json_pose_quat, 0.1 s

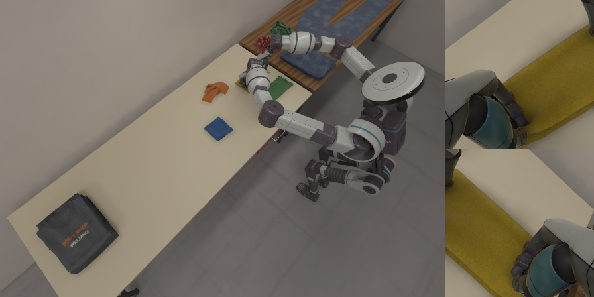R 911 -118 833, -33 -6 -94, 92 20 -34, 0, tips 21 52 151, 30 67 153, 6 69 153. L 889 102 829, -35 1 -94, -94 0 35, 0, tips 21 -49 152, 29 -70 153, 6 -69 153. Base. Camera 270 1105 2178, 27 -33 -90, -74 -68 2
{"right": {"position": [0.911, -0.118, 0.833], "rotation": [0.111, -0.621, -0.765, 0.131], "gripper": 0.000, "thumb": [0.021, 0.052, 0.151], "index": [0.030, 0.067, 0.153], "middle": [0.006, 0.069, 0.153]}, "left": {"position": [0.889, 0.102, 0.829], "rotation": [0.123, 0.695, -0.696, -0.127], "gripper": 0.000, "thumb": [0.021, -0.049, 0.152], "index": [0.029, -0.070, 0.153], "middle": [0.006, -0.069, 0.153]}, "base": [0.000, 0.000, 0.000]}

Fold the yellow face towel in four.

{"right": {"position": [0.907, -0.119, 0.835], "gripper": 0.010, "thumb": [0.021, 0.040, 0.153], "index": [0.030, 0.076, 0.154], "middle": [0.006, 0.076, 0.154]}, "left": {"position": [0.885, 0.102, 0.830], "gripper": 0.012, "thumb": [0.022, -0.040, 0.153], "index": [0.029, -0.076, 0.154], "middle": [0.006, -0.076, 0.154]}}
